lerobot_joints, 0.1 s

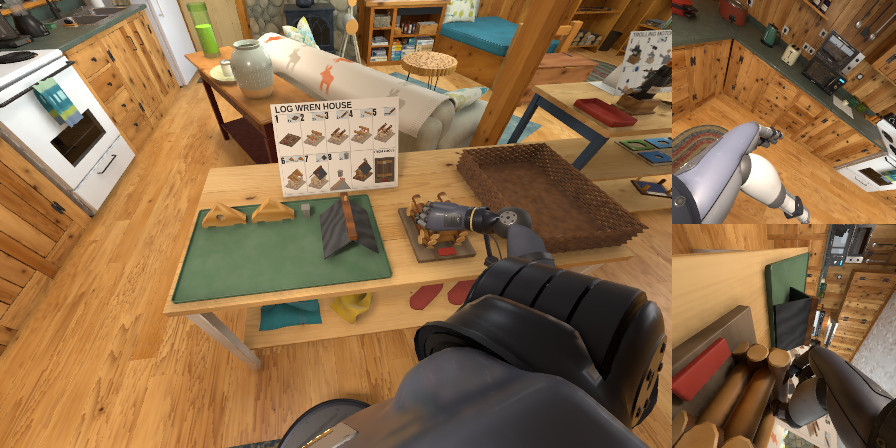R joints -31 29 51 105 92 -59 -124, 386 -575 75, 72 -38 -57, 47 88 1, 15, tips 15 26 124, 15 67 126, 6 45 62, -10 42 56, -22 42 51. L joints -37 100 77 129 63 -104 160, 485 384 506, 89 -7 -45, 6 -96 28, 96, tips 15 12 123, 21 -106 124, 4 -106 125, -13 -107 122, -28 -104 102. Torso joints 709. Base. Head -36 48. Camera 133 -76 621, 53 -37 -76, -58 -81 -1
{"right_j1.pos": -30.9, "right_j2.pos": 29.4, "right_j3.pos": 50.7, "right_j4.pos": 105.1, "right_j5.pos": 91.6, "right_j6.pos": -58.7, "right_j7.pos": -124.2, "right_grip.pos": 16, "right_thumb_x.pos": 14.6, "right_thumb_y.pos": 25.6, "right_thumb_z.pos": 124.2, "right_index_x.pos": 15.1, "right_index_y.pos": 66.8, "right_index_z.pos": 125.5, "right_middle_x.pos": 6.4, "right_middle_y.pos": 44.6, "right_middle_z.pos": 62.4, "right_ring_x.pos": -9.9, "right_ring_y.pos": 42.3, "right_ring_z.pos": 56.2, "right_little_x.pos": -21.8, "right_little_y.pos": 41.7, "right_little_z.pos": 50.7, "left_j1.pos": -37.0, "left_j2.pos": 100.4, "left_j3.pos": 77.1, "left_j4.pos": 129.4, "left_j5.pos": 62.7, "left_j6.pos": -104.2, "left_j7.pos": 159.5, "left_grip.pos": 100, "left_thumb_x.pos": 15.0, "left_thumb_y.pos": 12.0, "left_thumb_z.pos": 123.1, "left_index_x.pos": 21.1, "left_index_y.pos": -105.7, "left_index_z.pos": 124.2, "left_middle_x.pos": 4.0, "left_middle_y.pos": -106.2, "left_middle_z.pos": 125.3, "left_ring_x.pos": -12.5, "left_ring_y.pos": -106.9, "left_ring_z.pos": 121.5, "left_little_x.pos": -28.1, "left_little_y.pos": -104.4, "left_little_z.pos": 102.2, "t1.pos": 709.5, "forward.pos": 0.0, "left.pos": 0.0, "turn_left.pos": 0.0, "pan.pos": -35.7, "tilt.pos": 48.1}

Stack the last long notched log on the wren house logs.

{"right_j1.pos": -31.0, "right_j2.pos": 29.8, "right_j3.pos": 50.9, "right_j4.pos": 106.1, "right_j5.pos": 91.4, "right_j6.pos": -58.8, "right_j7.pos": -122.5, "right_grip.pos": 26, "right_thumb_x.pos": 14.7, "right_thumb_y.pos": 18.6, "right_thumb_z.pos": 124.2, "right_index_x.pos": 15.0, "right_index_y.pos": 74.9, "right_index_z.pos": 125.5, "right_middle_x.pos": 6.4, "right_middle_y.pos": 43.6, "right_middle_z.pos": 67.4, "right_ring_x.pos": -9.9, "right_ring_y.pos": 40.3, "right_ring_z.pos": 58.7, "right_little_x.pos": -21.3, "right_little_y.pos": 39.7, "right_little_z.pos": 52.7, "left_j1.pos": -37.0, "left_j2.pos": 100.3, "left_j3.pos": 77.1, "left_j4.pos": 129.4, "left_j5.pos": 62.7, "left_j6.pos": -104.2, "left_j7.pos": 159.5, "left_grip.pos": 100, "left_thumb_x.pos": 15.0, "left_thumb_y.pos": 12.0, "left_thumb_z.pos": 123.1, "left_index_x.pos": 21.1, "left_index_y.pos": -105.7, "left_index_z.pos": 124.2, "left_middle_x.pos": 4.0, "left_middle_y.pos": -106.2, "left_middle_z.pos": 125.3, "left_ring_x.pos": -12.5, "left_ring_y.pos": -106.9, "left_ring_z.pos": 121.5, "left_little_x.pos": -28.1, "left_little_y.pos": -104.4, "left_little_z.pos": 102.2, "t1.pos": 709.6, "forward.pos": 0.2, "left.pos": -0.1, "turn_left.pos": 0.0, "pan.pos": -35.7, "tilt.pos": 48.1}
